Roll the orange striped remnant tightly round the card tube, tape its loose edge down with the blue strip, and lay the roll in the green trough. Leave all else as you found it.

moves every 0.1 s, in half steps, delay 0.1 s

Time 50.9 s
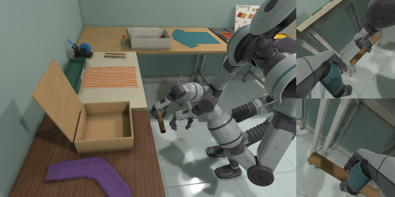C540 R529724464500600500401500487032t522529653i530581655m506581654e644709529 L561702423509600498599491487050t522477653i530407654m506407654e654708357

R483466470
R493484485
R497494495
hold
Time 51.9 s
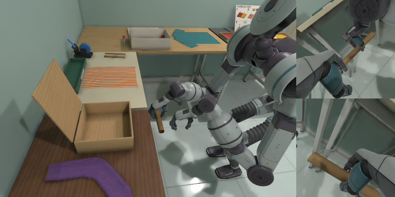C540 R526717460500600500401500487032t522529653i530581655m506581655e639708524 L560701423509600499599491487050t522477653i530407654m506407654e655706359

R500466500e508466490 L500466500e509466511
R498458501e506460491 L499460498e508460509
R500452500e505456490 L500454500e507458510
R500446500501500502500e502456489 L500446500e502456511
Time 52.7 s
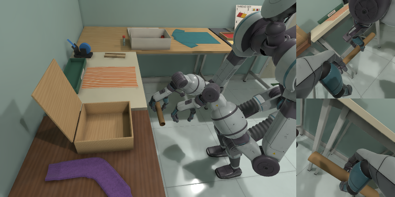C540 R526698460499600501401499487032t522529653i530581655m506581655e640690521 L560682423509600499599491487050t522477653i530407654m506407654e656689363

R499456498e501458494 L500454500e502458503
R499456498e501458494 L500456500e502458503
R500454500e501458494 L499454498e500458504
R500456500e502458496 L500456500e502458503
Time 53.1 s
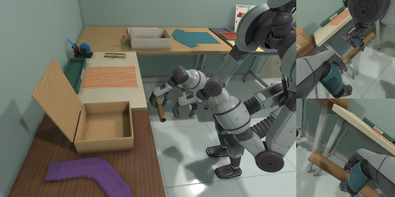C540 R526689460499600501401499487032t522529653i530581655m506581655e640681519 L560672423509600499599491487050t522477653i530407654m506407654e656680364

R500456500e501458497 L500456500e502458503
R498456501e501458497 L500458500e502458503
R498454501e500458496 L499454498e499458503
R498454501e500458496 L498454501e501458502
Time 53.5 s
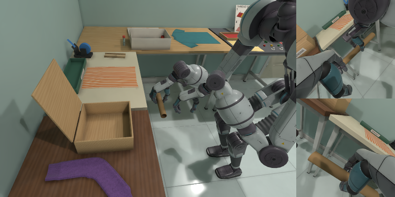C540 R526679460499600501401499487032t522529653i530581655m506581655e640673519 L560663423509600499599491487050t522477653i530407654m506407654e656671365

R500452500e501456497 L498452501e499456503
R500450500e501456497 L500452500e501456502
R499452498e501456497 L500454500e503456501
R499452498e501456497 L500454500501500502500e503456501
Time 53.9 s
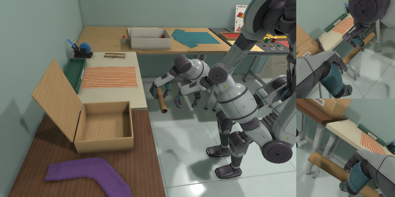C540 R526669460499600501401499487032t522529653i530581655m506581655e640663518 L560653423509600499599491487050t522477653i530407654m506407654e656662365

R500456500e502456496 L498456501e503456501
R498452501498500501500e502456496 L497452499e498454501
R498456501e503454498 L500456500e501454502
R497454499e502452499 L500456500e503454501
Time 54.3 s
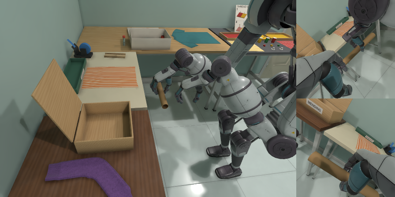C540 R525658460498600500401498487032t522529653i530581655m506581655e640654517 L560642423508600499599492487050t522477653i530407654m506407654e656652365

R500456500e502452499 L500456500498500501500e506452501
R500454500e503450498 L499454498e503450501
R500452500e502450496 L500454500e504450500
R500454500e503450498 L500456500e506448498
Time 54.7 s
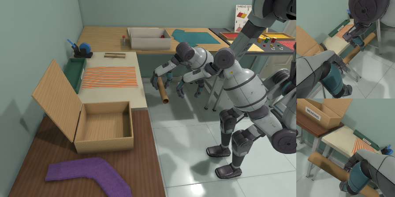C540 R525650460498600500401498487032t522529653i530581655m506581655e641644517 L560634423507600498599493487050t522477653i530407654m506407654e657642365

R500456500e505448497 L500454500e507448500
R500456500e506448498 L500456500e507448500
R500456500e506448498 L500456500e509448499
R502460499e508448497 L502460499e512448500
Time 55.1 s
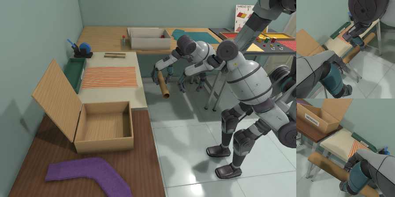C540 R525641460498600500401498487032t522529653i530581655m506581655e642633517 L559625423507600498599493487050t522477653i530407654m506407654e658632365

R503464501e511448498 L502462499e513448499
R503470501e513450499 L503470501e516448499
R504482502t500515497e513456499 L503480501501500497500e519456500
R504490500502500499500e512470497 L503490501e513470501
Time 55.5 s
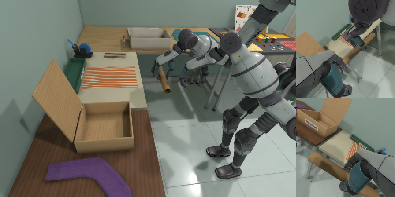C540 R526634460498600500401499487032t522529653i530581655m506581655e645623516 L560618423507600498599492487050t522477653i530407654m506407654e661621365

R506500501501500497500e507488496 L504498500e510488501
R504506500 L504504500
L500498500500500500500
R497492499
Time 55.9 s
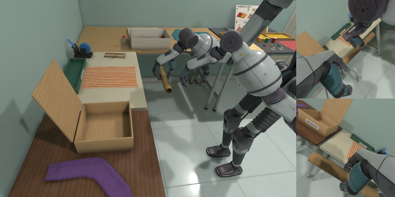C540 R527635460500600500401500487032t522529653i530581655m506581655e646622516 L561618423509600499599491487050t522477653i530407654m506407654e663620365

hold
hold
B502499500
B509496500
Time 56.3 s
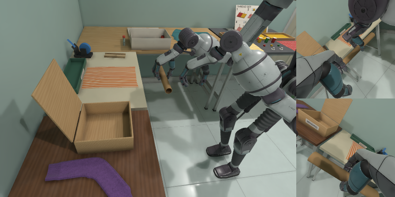C540 R527634460500600500401500487032t522529653i530581655m506581655e646622516 L561618423509600499599491487050t522477653i530407654m506407654e663620365

B519492500
B531488500
B541483500
B550480500
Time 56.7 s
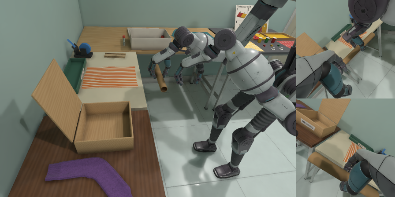C540 R515634464499600500401499487032t522529653i530581655m506581655e634622519 L549617427509600499599491487050t522477653i530407654m506407654e651620369

B556477500
B561475501
B563474501
B564474500
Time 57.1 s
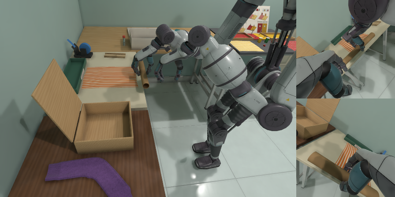C540 R489634471500600500401500487032t522529653i530581655m506581655e608622526 L524617434509600499599491487050t522477653i530407654m506407654e626620376

B562474500
B559476500
B553478500
B546481500
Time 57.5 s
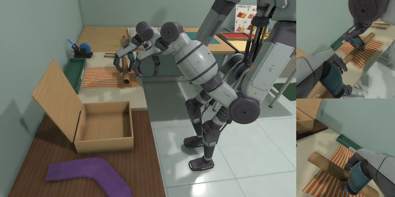C540 R461635479500600500401500487032t522529653i530581655m506581655e583622533 L495618442509600499599490487050t522477653i530407654m506407654e600620383

B537485501
B528489501
B517493500
hold
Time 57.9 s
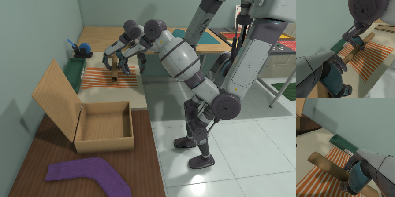C540 R450635482500600500401500487032t522529653i530581655m506581655e570622537 L484618445510600499599490487050t522477653i530407654m506407654e587620387

hold
hold
hold
hold
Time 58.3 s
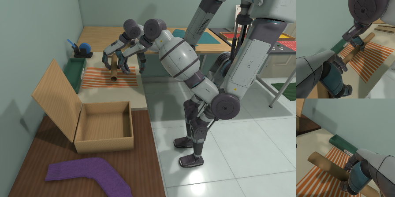C540 R451634481500600500401500487032t522529653i530581655m506581655e570622537 L485617445509600499599491487050t522477653i530407654m506407654e587620387

hold
hold
hold
R502508499e500498512
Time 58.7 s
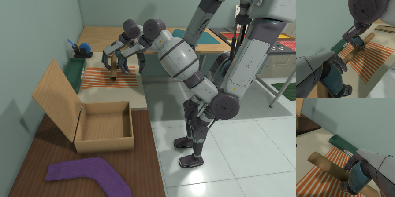C540 R451634481500600500401500487032t522529653i530581655m506581655e570622537 L485617445509600499599491487050t522477653i530407654m506407654e587620387

R500520500e499496524
R499534503e498494537
R499542503500502500500e504498528
R499540503
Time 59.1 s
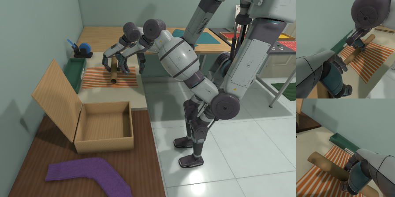C540 R450640482500600501401500487032t522529653i530581655m506581655e570621543 L485618445509600499599491487050t522477653i530407654m506407654e587620387

R500534500
R502522499
R502516499
R500508500
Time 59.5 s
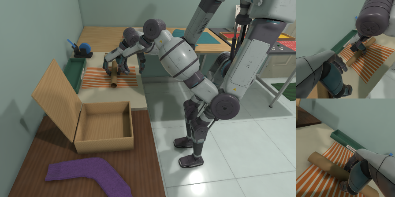C540 R451646482500600501401500488032t522529653i530581655m506581655e571621543 L485617445509600499599491487050t522477653i530407654m506407654e587620387

Rt502515497
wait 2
Rt501508499i500495499m500497499
Rt499500500i500499500m500499500 L499500498t500496500i500502500m500501500
Rt500499500i500501500m500501500 L500502500t500499500i500501500
L499506506t500498500i500501500
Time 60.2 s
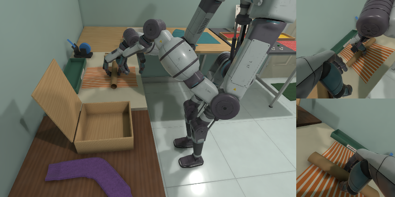C540 R450646482500600501401500488035t522527654i530581655m506582655e571621543 L485618445509600499599491487047t522475653i530408654m506407654e587620387

R500496500t500500499i500501500m500502500 L498514516502498503500t500494500i500504500m500502500
R500490500t500499500i500501500m500502500 L497524525503498505500t499500500i500501500m500500501
R500478500t500496500i500505500m500505500 L498534534503496508500t500497500i500503500m500501500
R501464502t500492500i500512499m500510499 L497540540504496509500t500503500i500498500
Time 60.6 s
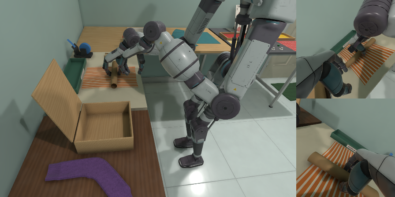C540 R450645482500600501401500488037t522526653i530583655m506584655e571621543 L484621448507600500599493488043t521473653i530410654m506408655e590621390

R507456507497498499500t500494500i500510499 L497544543505496511500t500502500
R516454518497496499500t500497500 L497546543505496511500
R535468539496492498500t500501500 L498546542505494511500
R551482557494488499500t500503500 L497544543505494511500
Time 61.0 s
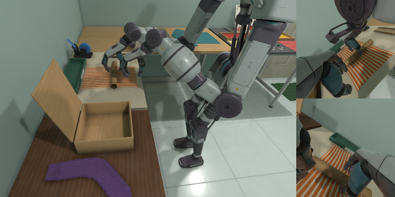C540 R454636485500600499401500485053t522520653i530594654m506593654e572621547 L483631458499600504600501492046t521475653i530409654m506409654e597623395

R564496566492484498500 L497542543505496511500e522502500
R567500567492484498500 L498538537505496511500e506496480
R562510555492488503500 L498530527e505496482
R556520542494492506500 L499524517503498505500e509502499
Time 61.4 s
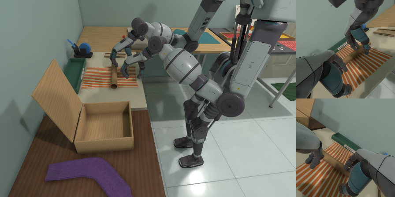C540 R466635497500600494403499475051t522522653i530594654m506593654e586619563 L482638465493600506600508495046t521475653i530408654m506409654e600623394

R549522532495494508500 L499510510
R545524526497496507500
R534516516497496507500
R523512509499498506500
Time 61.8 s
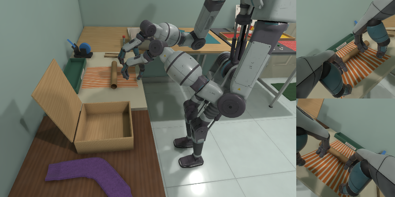C540 R476639503495599491404492472051t522522653i530594654m506593654e600617571 L482640467491599507599510496046t521475653i530408654m506409654e600624394

R510508505 L499500498
hold
hold
hold
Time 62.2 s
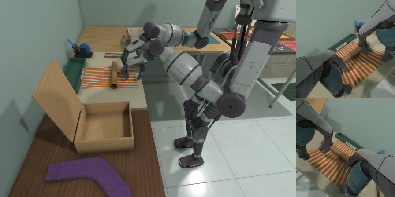C540 R477641504493599491405490471051t522522653i530594654m506593654e603616571 L482640467491599507599509496046t521475653i530408654m506409654e600624394

R500506500t500502500i500499500m500499500 L500506500
R500514500i500500501m500499500 L500514500
R500522500t500506499i500497500m500498500 L501520497
R501524502t499501500i500498500 L501522497
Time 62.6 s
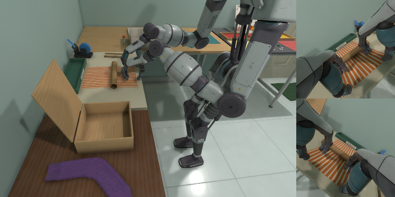C540 R477643504493599491405491471048t522525653i530593655m506592654e604617571 L482643467491599507599509496046t521475653i530408654m506409654e601624394

R501522502t500503500i500498500 L499520498
R500518500t500498500 L500518500
R500512500t500499500 L500512500
R500508500 L500510500
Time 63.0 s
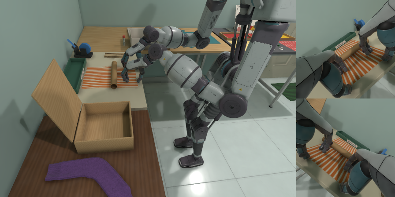C540 R478646504493599491405491471045t522526653i530591655m506591654e605617571 L482646467491599507599509496046t521475653i530408654m506409654e602624394

R500508500
Rt500498501
Rt500497501
hold
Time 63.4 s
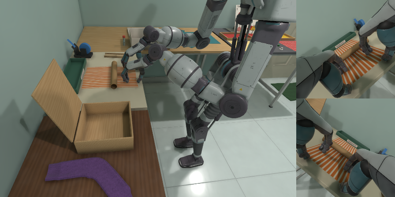C540 R478646504493599491405491471044t521527653i530591655m506591654e604617571 L482646467491599507600509496046t521475653i530408654m506409654e602624394

Rt500499501i500498500m500499501 Lt500500501i500501500m500501500
R497508499t500503500i500494500m500495500 L497506499t500496500i500504500m500505500
R494506499t500504500 L496506500
R493506500i500494500m500494500 L493506500t500495500i500504500m500505500
R490506499t500505500i500494500m500495500 L490506499i500504500m500505500
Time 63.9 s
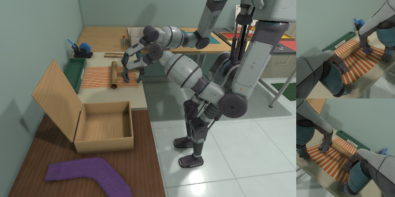C540 R478646504494599491405491471039t521527653i530586655m506587654e604617571 L482646467492599507600509496041t521474653i530412654m506413654e602624394

R490506499i500494500m500495500 L489506498i500504500
R492506498t500505500i500494500m500495500 L490506499t500495500i500504500m500505500
R493506500t499505500i500494500m500495500 L492506498t500495500i500504500m500505500
R493506500t499506500i500494500m500495500 L492506498t500494500i500504500
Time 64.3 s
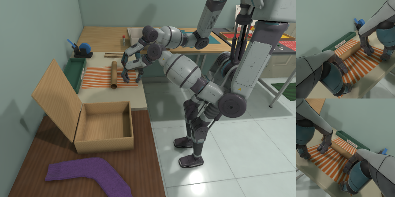C540 R476646504494599491405491471028t522531654i530578655m506580655e603617570 L480646466492599507600509496031t522470654i530417654m506419654e601624394

R493506500t499506500i500494500m500495500 L492506498t499494500i500504500m500505500
R492506498t499506500i500494500m500495500 L490506499t499494500i500504500m500505500
R492506498t500506500i500494500m500495500 Lt499494499i500504500m500505500
R492506498t500507500i500494500m500495500 L493506500t499494499i500504500m500505500
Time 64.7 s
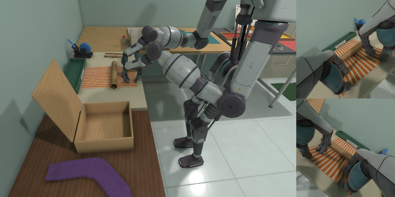C540 R475646504493599491405491471017t522536654i530572655m506575655e602617570 L479646466492599507600509496022t522465654i530421654m506424654e600624395

R493506500t500507500i500493500m500495500 L493506500t500494500i500505500m500505500
R493506500t499507500i500493500m500495500 L492506498i500505500m500505500
R493506500t499507499i500493499m500495500 L492506498t500496500i500505500m500505500
R492506498t499507500m500495500 L492506498t499494500i500505500m500505500
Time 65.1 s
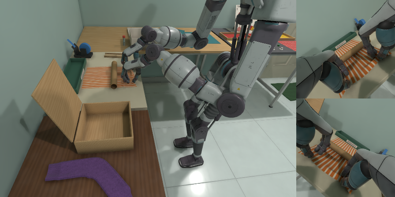C540 R474647504493599491405491471003t522543654i530564655m506569655e601617570 L478646466491599507599509496011t522460654i530427655m506430654e599624395

R492506498t499507499m500494499 L493506500t499494500i500505500m500505500
R492506498t500507500m500494500 L493506500t499494500i500505500m500505500
Rt500508499 L493506500t499494500i500505500m500505500
R494506499t500509499 L493506500t500493500i500505500m500504500
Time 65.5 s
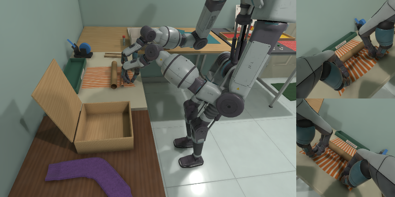C540 R472647504493599491405491471000t522547654i530563655m506562655e600617569 L477646466491599507599509496000t522455654i530433655m506436655e598624395

R494506499t500509497i500494498m500498499 L493506500t500493500i500506500
R494506499t501517494i499488496m500495497 Lt500493499
Rt503526489i499482492m501492495 L494506499t500492497i500505498m500502499
R497502499t503528488i498482492m501492495 L494502499t501482494i499511496m500505498
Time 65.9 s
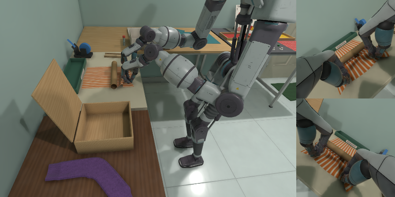C540 R472647503493599491405491471000t521551654i531562655m506559653e599617569 L476646466491599507599509496000t522451655i530437655m506439655e598624395

R496490498t503526489 L494492499t502473489i499516493m501508496
R493476497i493487494 L493478500t503471489i499517493m501507496
R494472499m500494497 L493472500
R496478500i492488495 L496478500
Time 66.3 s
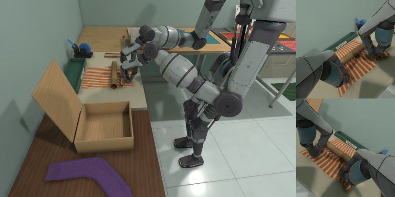C540 R471644503493599491405490471000t521556652i536558654m507559653e597617569 L475643466491599507599510496000t521449654i530437655m506442654e596623395

R498490501t503521491 L500490500t503473489
R500496500i494485493 Lt500500499i500498500m499494501
Rt503496501i500501500m500505501 Lt500501499i500497500
Ri502502500
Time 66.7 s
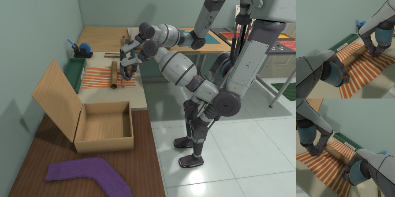C540 R470641503493599491405490471000t517555652i528562654m505560654e596617570 L474641466491599507599509496000t521449654i530436655m506439654e595623395

Rt504496501i502502500 Lt500498499i500500499
Rt502500500i501499499m500502501 Lt501492497i500505498m500502499
Rt502500500i500498499 Lt502483494i500511496m501505497
Rt501497500i500499500m499503501 Lt502483494
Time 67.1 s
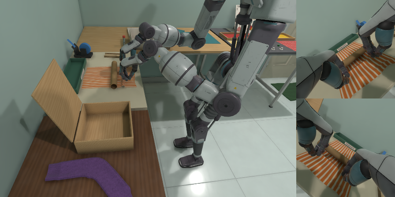C540 R470641503493599491405491471000t519556651i531565655m506563654e596617570 L474641466491599507599509496000t520448652i530435655m505436654e595623395

Ri501500500 Lt501492498i499506498m500502499
Lt500499500i499501500m500499501
Rm499502501 Lt500500499
R503500501t501493501i501505501m499506501 L503500501t500504500i500496500m500495501
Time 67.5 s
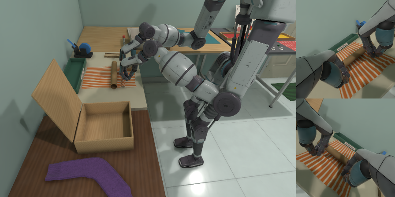C540 R470642503493599491405491471000t519554651i532565655m505565654e596617570 L474641466491599507599509496000t520448653i531434655m506437654e595623395

R507498500t501481502i500517502m499511501 L507498500t500517501i501486501m500489500
R513498501t501475501i501528502m500527502 L513496501t500526501i501478501m500476501
R518496503t500475500i500523500m501521500 L518496503t500525500i500480500m500481500e509500492
R519494504t500485500i498513499 L521496503t501515500i499485499m500487500
